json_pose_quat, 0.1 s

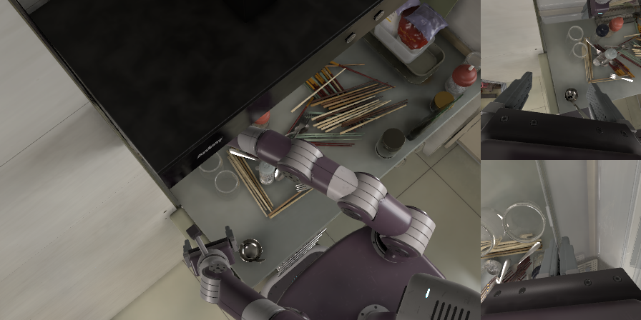R 641 3 142, 27 -2 -96, 96 1 27, 7. L 353 195 350, 51 -20 -83, -36 -93 1, 94. Base. Camera 131 207 1579, 26 -16 -95, -63 -77 -4
{"right": {"position": [0.641, 0.003, 0.142], "rotation": [0.103, 0.696, 0.705, 0.090], "gripper": 0.007}, "left": {"position": [0.353, 0.195, 0.350], "rotation": [0.055, 0.942, -0.172, 0.283], "gripper": 0.094}, "base": [0.000, 0.000, 0.000]}

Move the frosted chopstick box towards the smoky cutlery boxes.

{"right": {"position": [0.656, 0.005, 0.099], "rotation": [0.101, 0.695, 0.706, 0.091], "gripper": 0.000}, "left": {"position": [0.354, 0.195, 0.350]}}
